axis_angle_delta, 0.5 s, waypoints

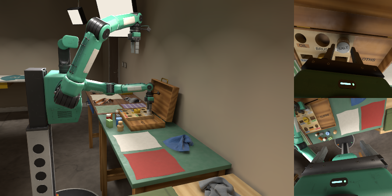R 499 -44 605, 0 0 -100, 0 -100 0, 110. L 730 313 87, -1 0 -100, 1 -100 0, 53. Base. Camera 150 -1482 648, 29 93 -24, 96 -29 3

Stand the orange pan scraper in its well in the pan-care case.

right position: -0.1 0.0 0.0
left position: -7.9 0.1 3.1; rotation: 0.00 -0.02 -1.00 11.8; gripper: 7.0
base: 0.0 0.0 0.0
